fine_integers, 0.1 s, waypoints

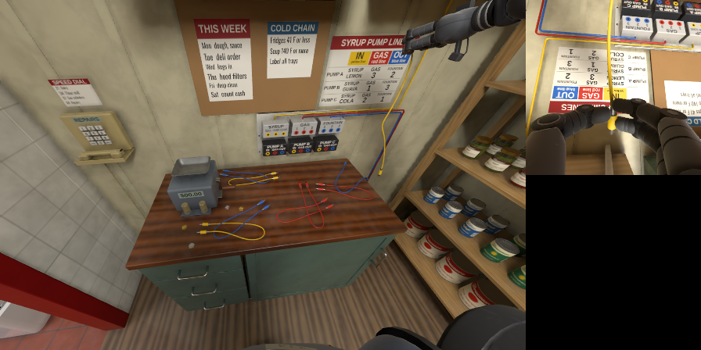R 812 -625 1540, 91 7 -40, -6 100 4, 3, tips 0 -15 160, 15 7 160, -15 13 161. Base. Camera 138 -21 1603, 75 -10 -65, -13 -99 -1
81155,-62517,153983,-337,19857,803,276,0,-1504,15956,1517,706,16023,-1517,1337,16137,0,0,0

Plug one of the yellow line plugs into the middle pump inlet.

81251,-62565,153916,-339,19859,802,0,0,9,14952,1517,-396,15314,-1517,-55,15329,4,-33,2
